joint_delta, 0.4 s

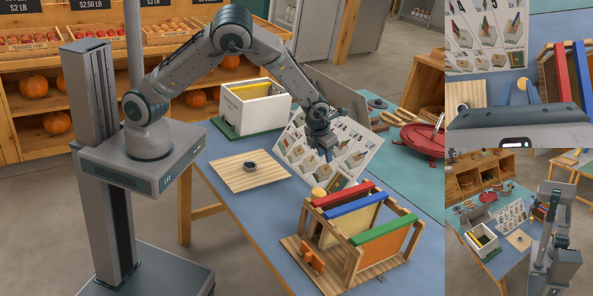R joints 6 40 34 104 -21 20 -15, 596 242 990, 26 33 -91, 78 -63 -1, 30. Torso joints 600. Base. Camera 671 -856 1668, -32 78 -54, 91 41 5

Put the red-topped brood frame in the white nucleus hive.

R604569544397500578388500 B500500500
